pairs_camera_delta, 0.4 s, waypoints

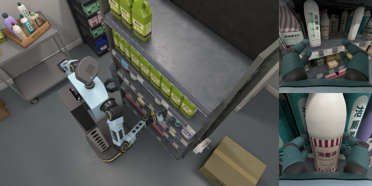R 265 168 1674, 96 -25 11, 27 84 -46, 80, tips 19 -47 131, 19 49 132, -19 50 132, -19 -46 131. L -220 -77 1810, 94 -30 14, 33 82 -46, 80, tips 19 48 131, 19 -48 131, -19 -48 131, -19 48 131. Base. Camera 1655, -3 -48 -88

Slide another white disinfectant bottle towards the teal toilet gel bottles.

R: position x=-8 y=+3 z=-1 grip=+4 thumb thumb_x=+0 thumb_y=-3 thumb_z=+0 index index_x=+0 index_y=+1 index_z=+0 middle middle_x=+0 middle_y=+1 middle_z=+0 ring ring_x=+0 ring_y=-4 ring_z=+0 | L: position x=-6 y=-9 z=+5 rotation rx=-0.1 ry=-0.7 rz=-1.3 grip=+1 index index_x=+0 index_y=+0 index_z=+0 middle middle_x=+0 middle_y=+0 middle_z=+0 ring ring_x=+0 ring_y=+0 ring_z=+0 | base forward=+0 left=+0 turn_left=+0.0
